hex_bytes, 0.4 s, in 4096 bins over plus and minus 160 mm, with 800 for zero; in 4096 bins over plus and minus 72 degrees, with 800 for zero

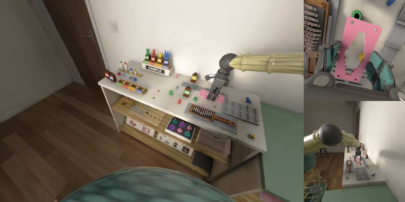R 400 516 570, 0 100 2, 49 -2 87, 72. Base. Head 10 45. Camera 592, 0 71 70, 100 0 0

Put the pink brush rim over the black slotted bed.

8A83C57F180080080072A800800800800800
